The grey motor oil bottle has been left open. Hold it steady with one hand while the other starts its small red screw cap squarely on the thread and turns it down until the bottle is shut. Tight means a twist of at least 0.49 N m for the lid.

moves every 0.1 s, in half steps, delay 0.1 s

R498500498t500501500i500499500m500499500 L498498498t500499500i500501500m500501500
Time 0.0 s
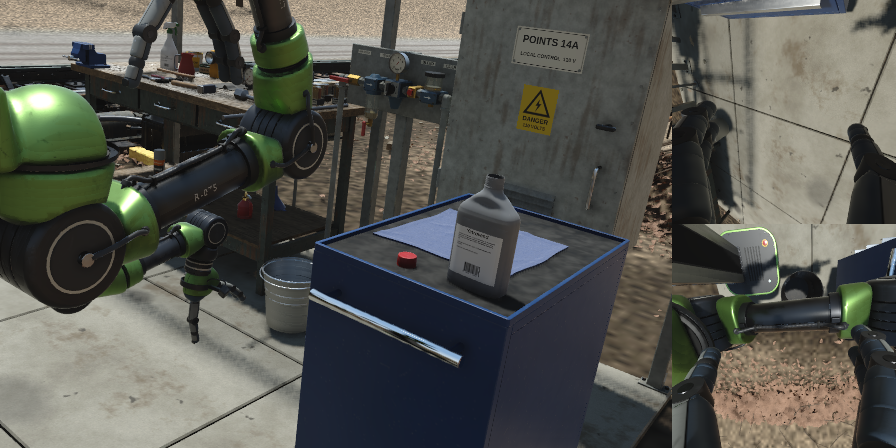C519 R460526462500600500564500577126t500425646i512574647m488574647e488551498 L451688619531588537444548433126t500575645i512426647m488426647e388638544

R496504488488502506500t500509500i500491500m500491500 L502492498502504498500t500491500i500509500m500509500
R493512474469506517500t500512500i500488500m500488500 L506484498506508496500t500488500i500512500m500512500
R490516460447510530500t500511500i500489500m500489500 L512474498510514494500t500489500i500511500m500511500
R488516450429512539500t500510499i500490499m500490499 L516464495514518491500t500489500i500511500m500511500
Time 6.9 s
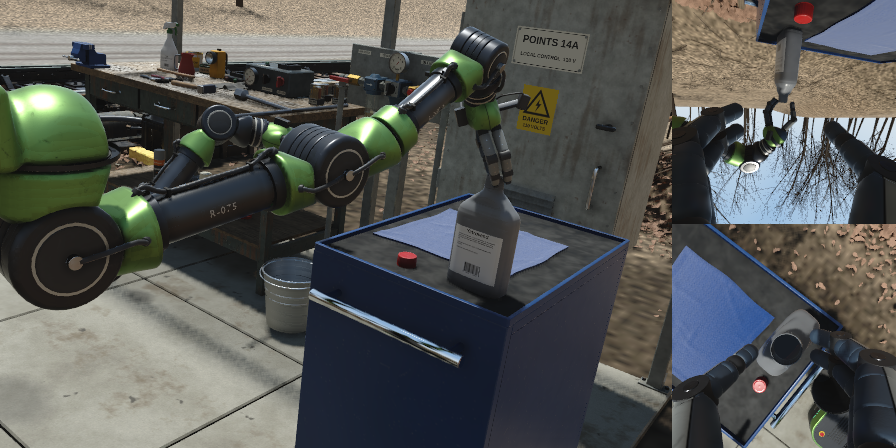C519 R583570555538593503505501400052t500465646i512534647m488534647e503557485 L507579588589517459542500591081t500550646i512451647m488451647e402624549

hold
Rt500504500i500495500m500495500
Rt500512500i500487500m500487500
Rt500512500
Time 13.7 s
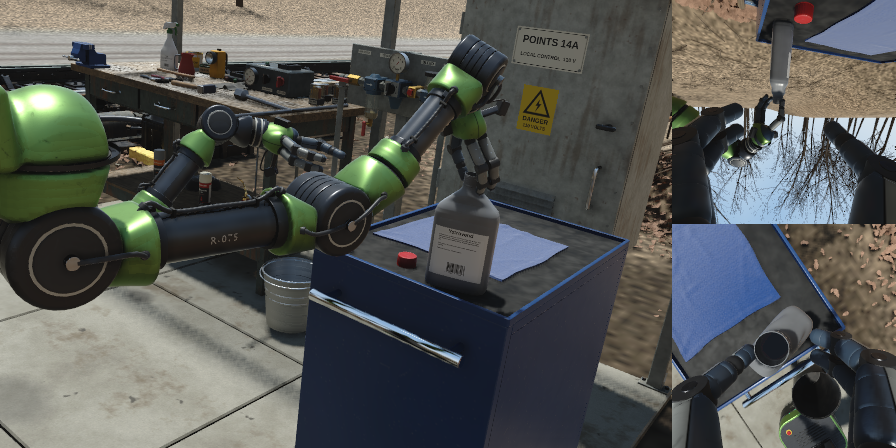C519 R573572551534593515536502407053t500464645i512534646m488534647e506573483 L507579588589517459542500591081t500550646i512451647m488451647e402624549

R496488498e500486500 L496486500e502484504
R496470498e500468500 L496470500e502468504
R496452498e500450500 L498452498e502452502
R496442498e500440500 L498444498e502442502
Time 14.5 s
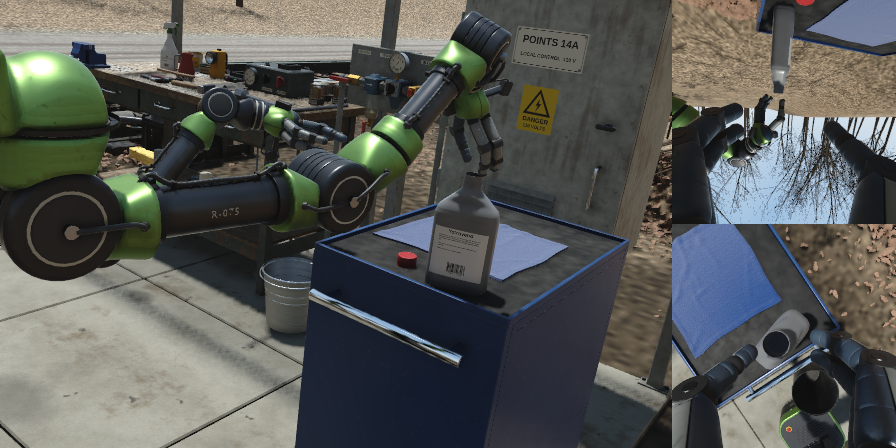C519 R573563551534593515536502407052t500464645i512534646m488534647e506564483 L507569588589517459542500591081t500550646i512451647m488451647e402615549

L498496500
hold
hold
R477498519500508500500 L502504496
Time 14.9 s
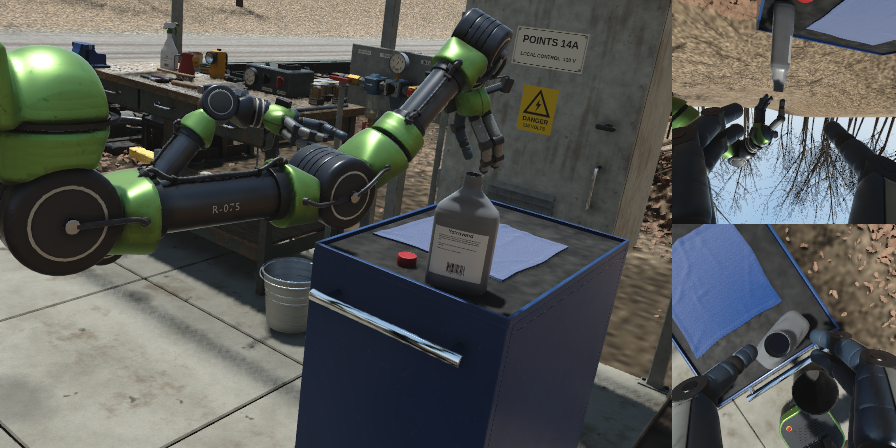C519 R573562551534593515536502407052t500464645i512534646m488534647e506563483 L507569588589517459542500591081t500550646i512451647m488451647e402614549

R458500542500518502500 L508512494
R433506571498530504500 L514524491
R417514589498540506500 L518530491
R408530600496546506500 L522536489
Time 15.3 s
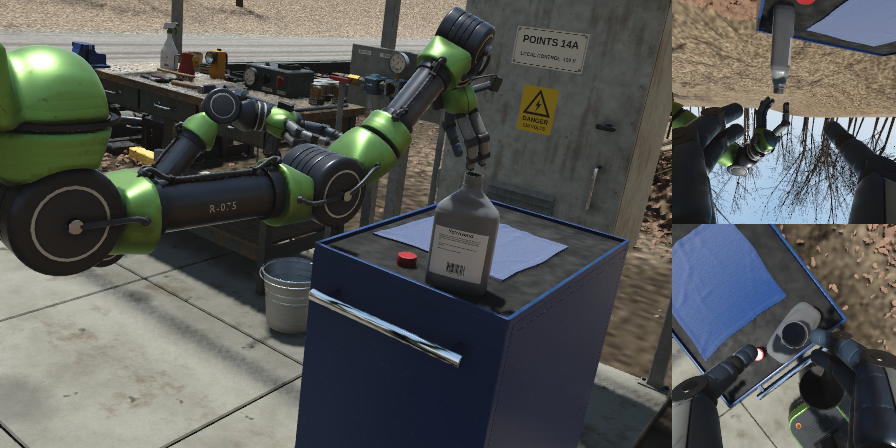C519 R567563557534593511527502404052t500464645i512534646m488534647e503563486 L509571588589517459542500591081t500550646i512451647m488451647e402615548

R410548598496548506500 L526540487500502500500
R421576585498546506500 L529544485
R438600564498542504500 L531548483
R461624540498530502500 L533550483
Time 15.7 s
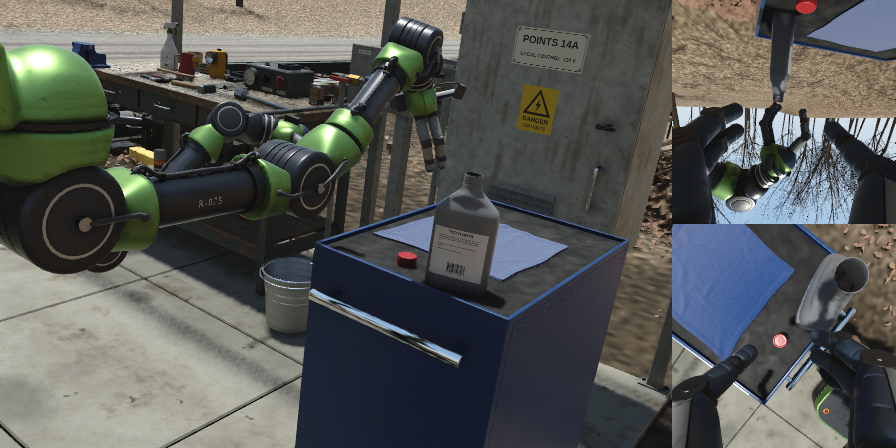C519 R554571572532595501502501400052t500464645i512534646m488534647e492565496 L513577586589517458543500590081t500550646i512451647m488451647e403616546

R479634521 L533550483
R492642506 L533550483
R496644500 L531546483
R498636498 L527542485
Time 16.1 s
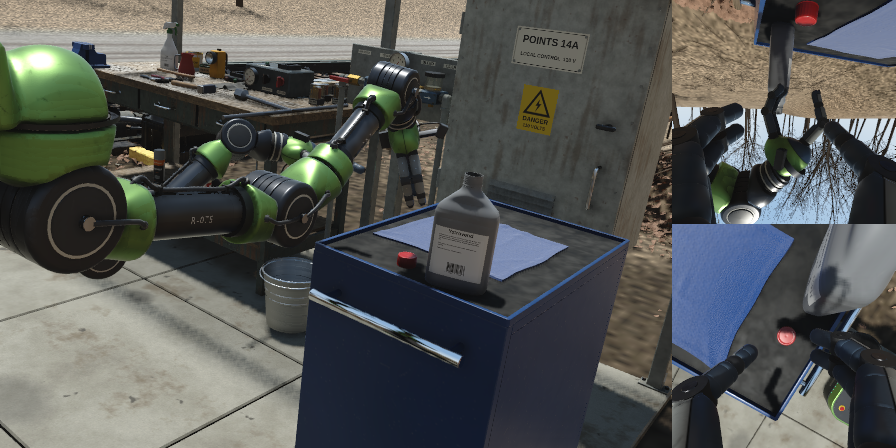C519 R551592575531595497492500400052t500464645i512534646m488534647e487578499 L518585584589517458543500590081t500550646i512452647m488451647e403618543

R496624498 L524538487
R498602498 L520532489
R498578498 L516524491
R498548498 L510516494
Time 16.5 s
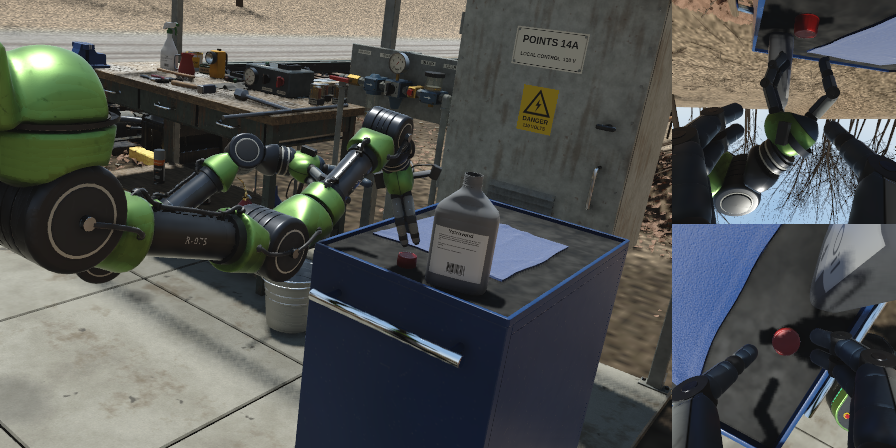C519 R551611576531595497492500400052t500464645i512534646m488534647e485591496 L522591582589517458543500590081t500550646i512451647m488451647e404619541

hold
hold
hold
hold
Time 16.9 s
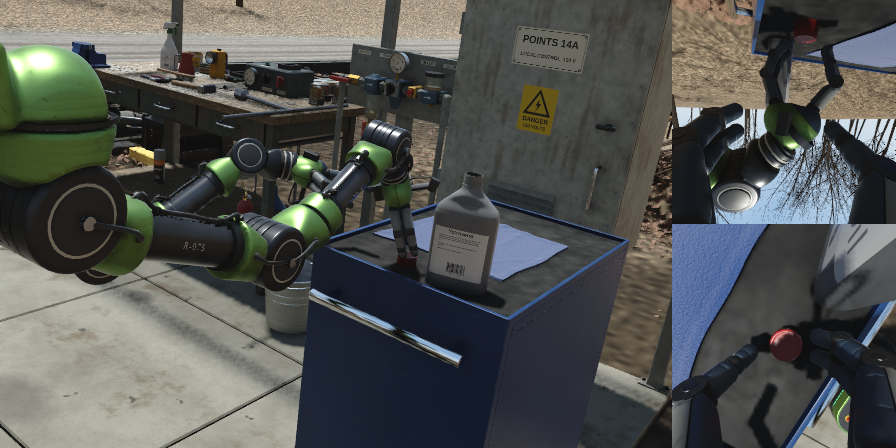C519 R551615576531595497492500400052t500464645i512534646m488534647e484594495 L523593581589517458543500590081t500550646i512451647m488451647e404620540

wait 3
R500498496
hold
hold
R500512498
R502526500502502502500
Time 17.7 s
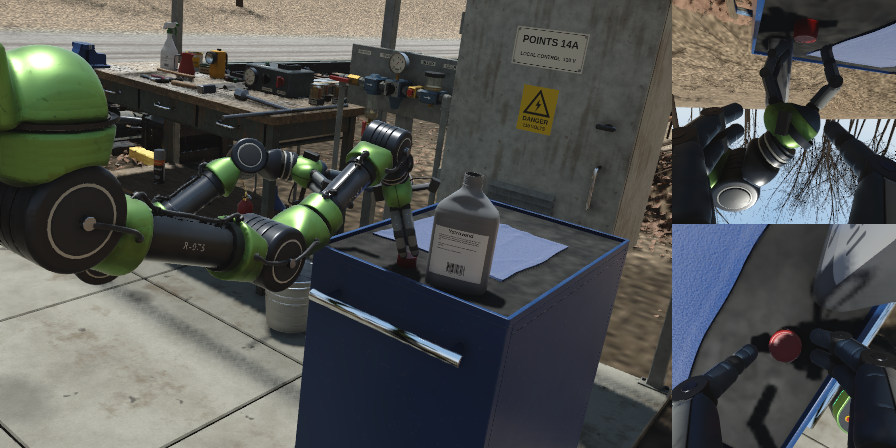C519 R551616575531595497492500400052t500464645i512534646m488534647e484594495 L523593581589517458543500590081t500550646i512451647m488451647e404620540

R502532500
R500530500t500504500i500496500m500496500
R498520498t500512500i500488500m500488500
R498514498m500488500
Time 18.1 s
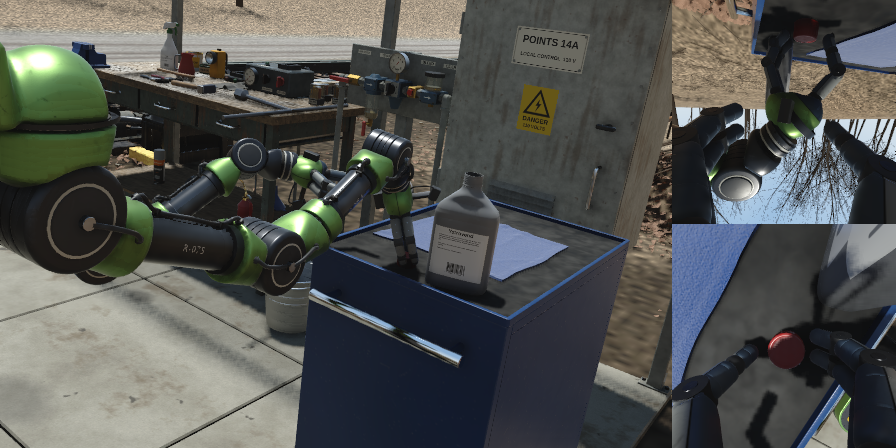C519 R552620576530595498491500400049t500466645i512533646m488533647e484596494 L523593581589517458543500590081t500550646i512451647m488451647e404620540

Rt500503500i500498500m500498500
Rt500513496i500491497m500490497
Rt500523491i500483495m500482494 L498498498
Rt500531486i500476492m500475491
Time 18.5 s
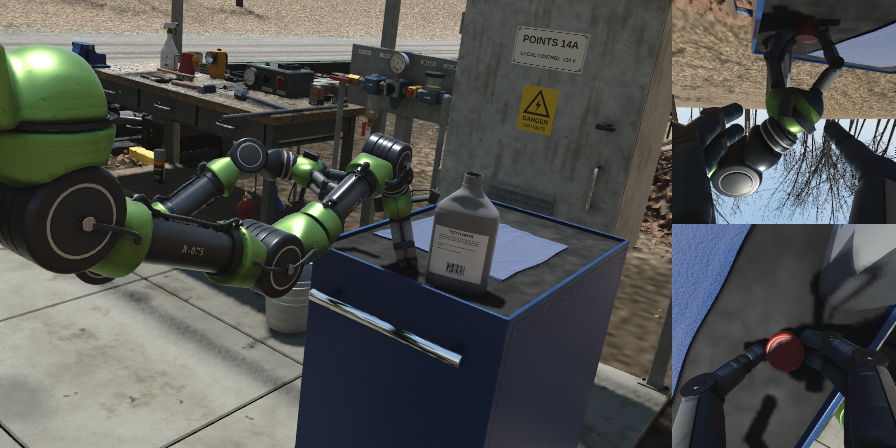C519 R552621576530595498491501400032t500475645i512524646m488525646e484597494 L523593581589517458543500590081t500550646i512451647m488451647e404620540

Ri500477492m500474491
Rt500524490i500481493m500477492
Rt500519493i500484495m500480494
Rt500518494
hold
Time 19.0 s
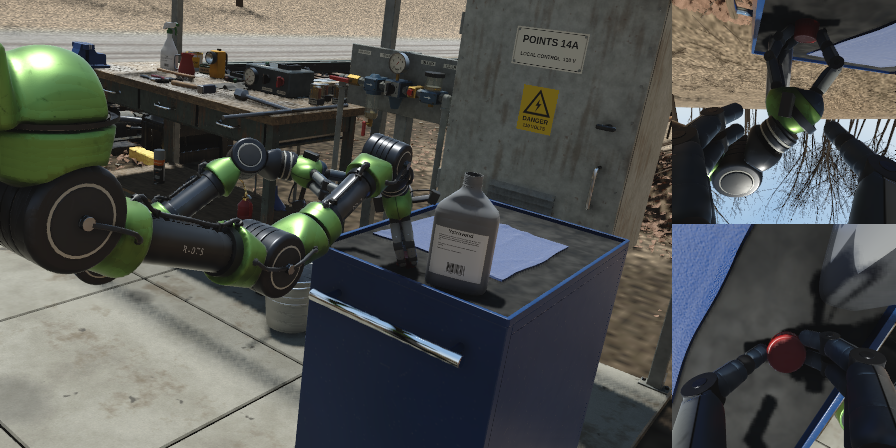C519 R552621576530595498491501400030t500477644i512523646m488525646e484597494 L523593581589517458543500590081t500550646i512451647m488451647e404620540

hold
R498474498500496500500
R498446498500492500500
R496408496500486502500
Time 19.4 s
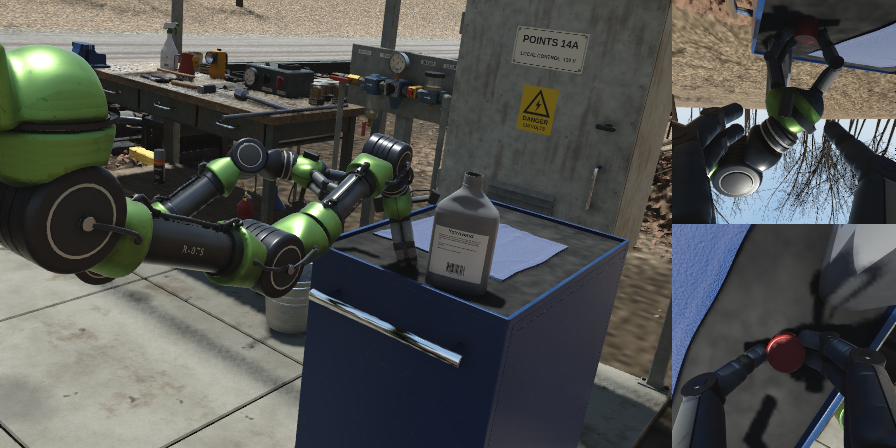C519 R552621575530595498491500400030t500476644i512523646m488525646e484596494 L523593581589517458543500590081t500550646i512451647m488451647e404620540

R494382494500482502500i500485495m500482494
R494364490500480502500
R492358488500478502500 L500498496
R489356486500478504500 L515498485
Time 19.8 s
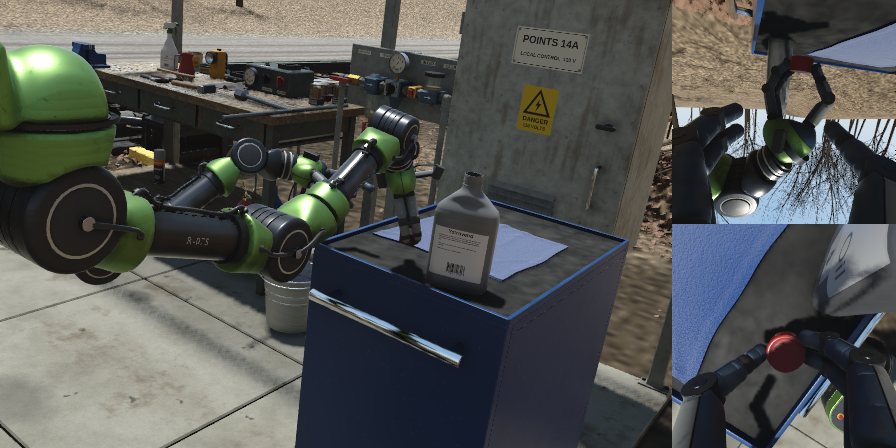C519 R551606575530596500499500400030t500476644i512523646m488525646e486589495 L523593581589517458543500590081t500550646i512451647m488451647e404620540

R487358482498478504500 L537498473
R487358478498478504500 L562498456
R493360470498478504500 L582500443
R508370454500480504500 L594500436
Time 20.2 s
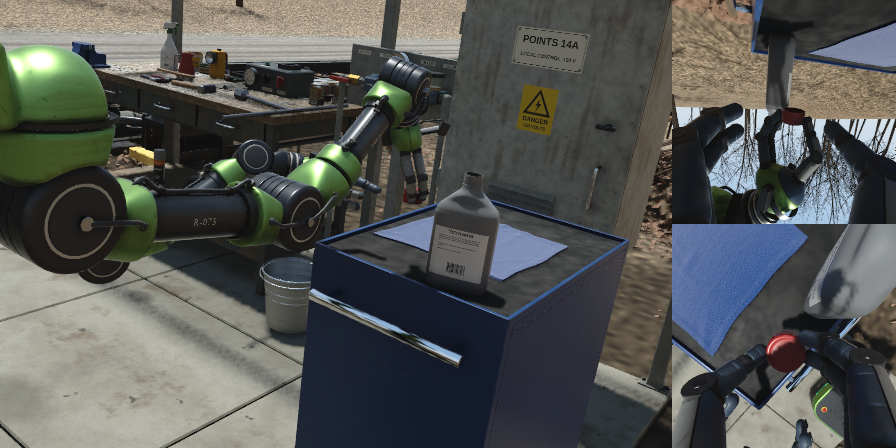C519 R550584573528596503511500401030t500476644i512523646m488525646e490576497 L528593578589517458543500590081t500550646i512452647m488451647e407618539

R528384435500480504500 L596500434500498500500
R549410418500480502500 L586500443
R565434409500482502500 L572500453
R567458415500486502500 L547498470
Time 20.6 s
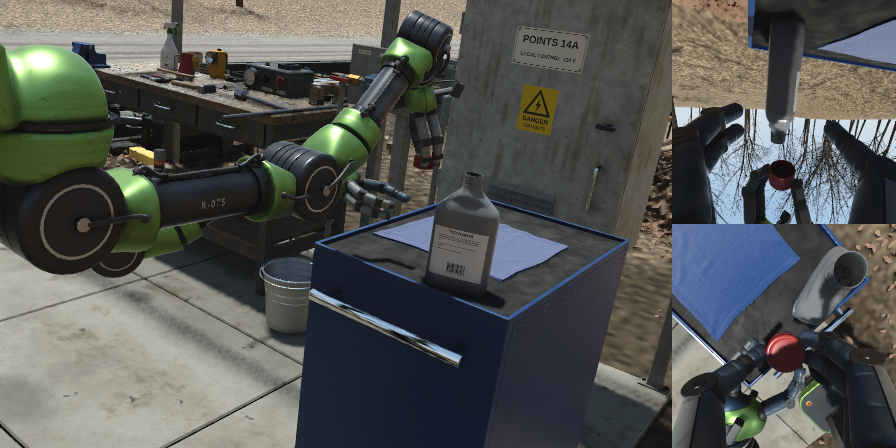C519 R552568567526596506521500402030t500476644i512523646m488525646e496564494 L541593570589517458543500590081t500550646i512451647m488451647e414612535

R559474428
R538488453
hold
hold
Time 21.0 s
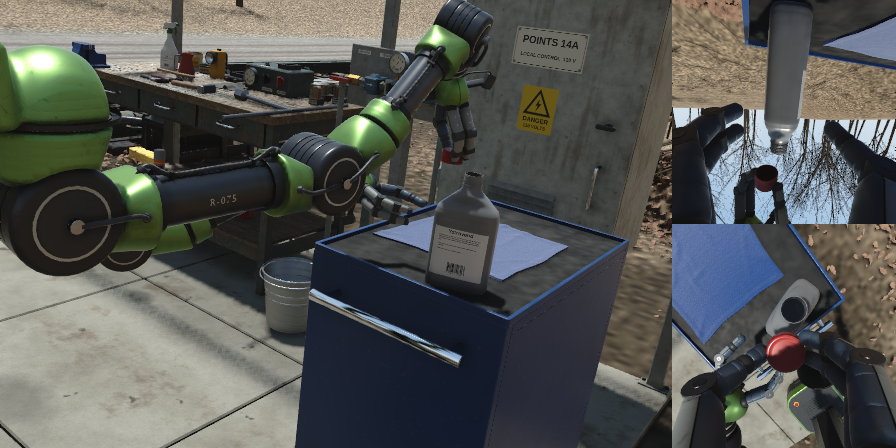C519 R563561553524597508528501404030t500476644i512523646m488525646e502559487 L549593565589517458542500591081t500550646i512451647m488451647e418609533

hold
R498498498
hold
L500498496
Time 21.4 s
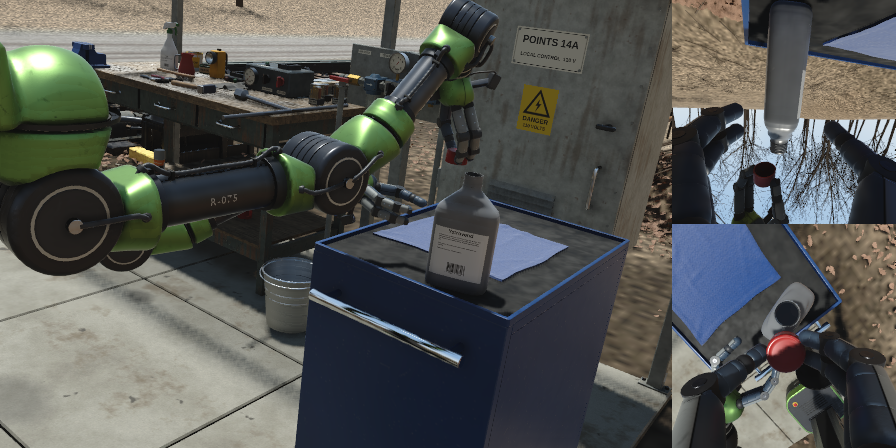C519 R564561552524597507528500404030t500476644i512523646m488525646e503559486 L549593566589517459542500591081t500550646i512451647m488451647e418609533

L516498489
L535498481
L557498470
L573496463
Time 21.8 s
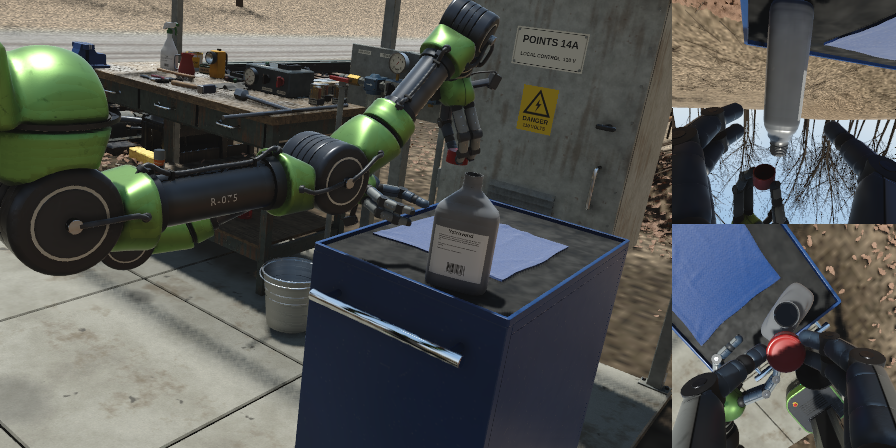C519 R564561552524597507528500404030t500476644i512523646m488525646e503559486 L551594564589517458542500591081t500550646i512451647m488451647e419607533

L573498461
L565496467
L549496474
L533496481
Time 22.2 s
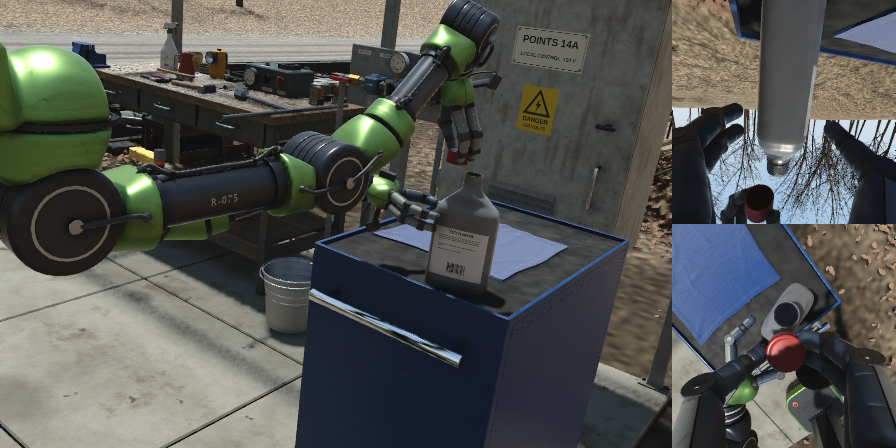C519 R564561552524597507528500404030t500476644i512523646m488525646e503559486 L562594559589517458542500591081t500550646i512451647m488451647e426596531

L518498487
hold
L500498496
Lt500497500i500503500m500503500
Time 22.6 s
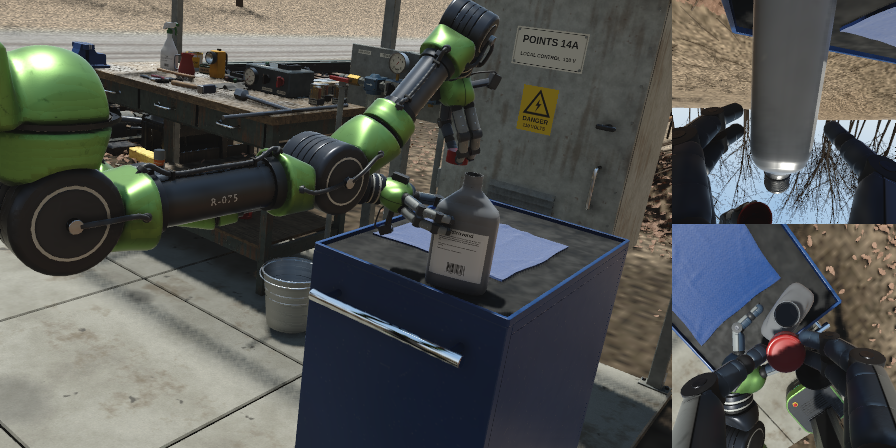C519 R564561552524597507528500404030t500476644i512523646m488525646e503559486 L567594557589517458542500591081t500550646i512451647m488451647e430589530

Lt500489500i500511500m500511500
L494496498t500489500
Lt500489500i500511500m500511500
Lt500489500i500511500m500511500
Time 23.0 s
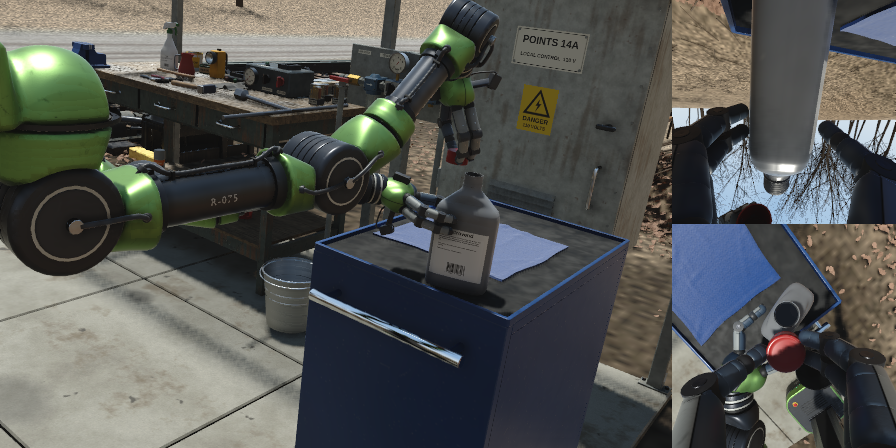C519 R564561552524597507528500404030t500476644i512523646m488525646e503559486 L568594557589517459542500591066t500542646i512459647m488459647e430588530

Lt500491499i500507499m500507499
Lt500482495i500514497m500515497
Lt500471490i500523494m500523494
Rt500518494 Lt500470489i500525493m500525493
